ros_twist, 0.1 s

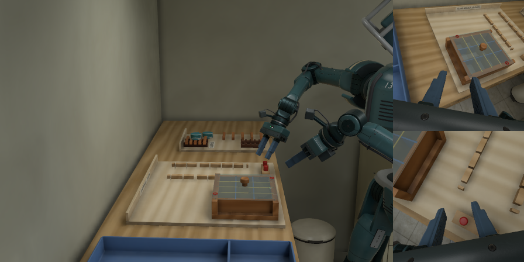R 418 -280 104, 52 19 -83, 36 -93 0, 43. L 488 186 240, 50 -57 -65, -75 -66 0, 40. Base. Camera 1015 1431 702, -19 -95 -27, -98 20 -2

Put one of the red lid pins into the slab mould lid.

right_twist: {linear: {x: 0.000, y: 0.000, z: 0.000}, angular: {x: 0.00, y: 0.00, z: 0.00}}
right_gripper: {position: 0.043}
left_twist: {linear: {x: 0.000, y: 0.000, z: 0.000}, angular: {x: 0.00, y: 0.00, z: 0.00}}
left_gripper: {position: 0.040}
cmd_vel: {linear: {x: -0.013, y: 0.033}, angular: {z: -0.10}}
